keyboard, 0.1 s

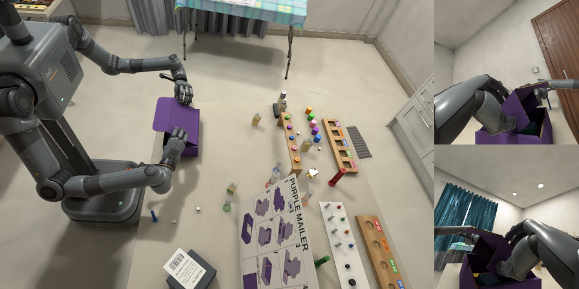R -128 820 651, -2 46 89, 47 -78 41, 39, tips 17 19 123, 26 76 125, 6 73 124, -15 72 121. L -124 823 852, -4 47 -88, -47 77 43, 38, tips 17 -20 123, 26 -76 124, 6 -74 124, -15 -72 121. Base. Camera 941, 5 80 60, 100 -6 0

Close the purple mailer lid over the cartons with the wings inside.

R> a1 f2 s2 k3 q1 l2 z5 L> a2 f2 w2 i3 e1 l2 z5
